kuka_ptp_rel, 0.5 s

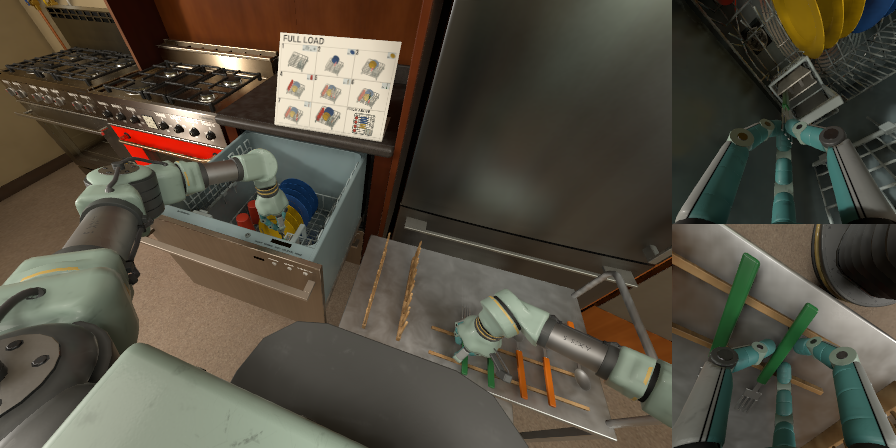R joints 51 42 -89 98 -148 84 128, 413 -225 181, 0 -1 -100, 0 100 -1, 25, tips 0 -20 147, 18 10 147, -18 10 147. L joints 71 50 -89 75 107 -86 -136, 543 385 307, 1 -2 -100, 99 -11 2, 0, tips 0 10 147, 6 -3 147, -6 -4 146. Torso joints 362. Base. Head 20 48. Camera 101 27 920, 63 23 -75, 34 -94 0

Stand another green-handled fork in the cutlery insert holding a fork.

R: PTP_REL {A1 0.01, A2 -0.01, A3 -0.01, A4 -0.06, A5 0.05, A6 -0.03, A7 -0.03}
R: GRIP(16.7)
R: SET_thumb({thumb_x 0.0, thumb_y 0.6, thumb_z -0.8})
R: SET_index({index_x -6.4, index_y -3.6, index_z -0.3})
R: SET_middle({middle_x 0.3, middle_y 0.5, middle_z -0.5})
L: PTP_REL {A1 -6.24, A2 -2.69, A3 1.96, A4 -5.86, A5 -4.39, A6 6.70, A7 -12.01}
L: SET_thumb({thumb_x 0.0, thumb_y 7.5, thumb_z 4.2})
L: SET_index({index_x 9.5, index_y -6.7, index_z 6.9})
L: SET_middle({middle_x -9.8, middle_y -5.8, middle_z 6.8})
